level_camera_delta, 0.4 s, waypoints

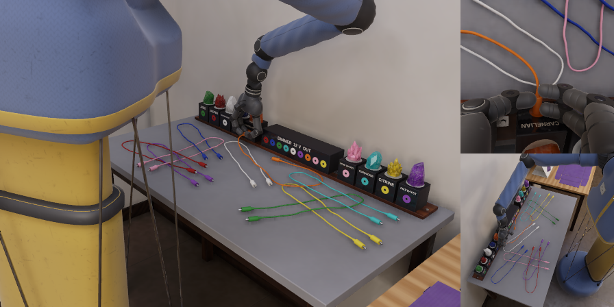R 72 681 1707, -12 98 15, -67 -20 72, 3, tips 0 -13 158, 15 10 160, -15 15 160. Base. Camera 723, 1 41 91, 100 -2 0

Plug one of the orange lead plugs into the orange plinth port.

R504498502501499499515t500492501i500510501m500505501 B500501500
